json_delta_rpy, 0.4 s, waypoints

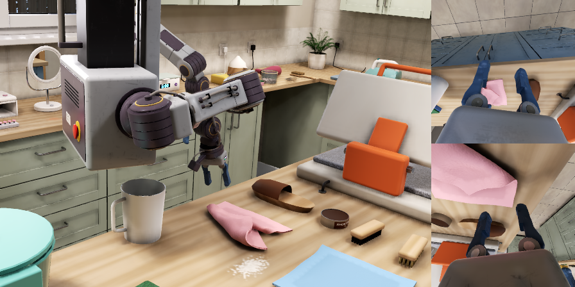R 340 46 105, 26 4 -96, -66 74 -15, 44. L 360 261 164, 0 0 -100, 100 0 0, 44. Base. Camera -307 -1177 671, 44 84 -31, 90 -44 6

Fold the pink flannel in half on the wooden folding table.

{"right": {"position": {"x": 49.9, "y": -48.3, "z": 4.9}, "rotation": {"roll": -1.1, "pitch": 7.1, "yaw": 27.1}}, "left": {"position": {"x": 0.2, "y": 0.2, "z": -0.1}, "rotation": {"roll": 0.1, "pitch": 0.0, "yaw": 0.0}}, "base": {"forward": 0.1, "left": 0.1, "turn_left": 0.0}}
